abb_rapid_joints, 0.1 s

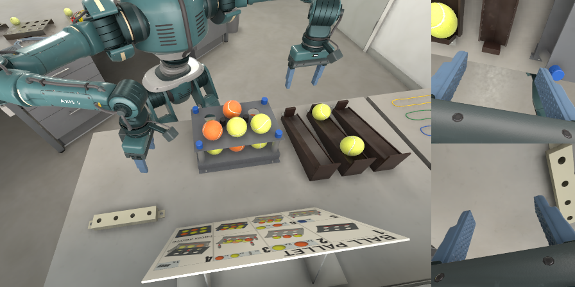R joints 102 62 -104 113 93 -92 -3, 399 -303 161, -8 -11 -99, 80 -60 0, 70. L joints 96 50 -89 101 95 -95 24, 466 233 206, 0 0 -100, -46 -89 0, 80. Torso joints 392. Base. Camera 791 -307 626, -53 31 -79, 57 82 -6
T_ROB_R: MoveAbsJ [102.1,62.4,-104.5,113.2,93.0,-92.4,-2.9], vmax, fine, tool0;
T_ROB_R: g_MoveTo 69.9;
T_ROB_L: MoveAbsJ [95.8,50.0,-89.1,101.0,94.7,-94.5,23.8], vmax, fine, tool0;
T_ROB_L: g_MoveTo 79.5;
Set_torso [391.8];
Set_base [0.0,0.0,0.0];

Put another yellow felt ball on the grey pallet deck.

T_ROB_R: MoveAbsJ [101.9,62.3,-104.6,113.2,92.9,-92.3,-2.9], vmax, fine, tool0;
T_ROB_L: MoveAbsJ [96.2,53.1,-90.7,94.7,93.7,-94.0,14.3], vmax, fine, tool0;
Set_torso [393.0];
Set_base [-0.1,0.1,0.0];
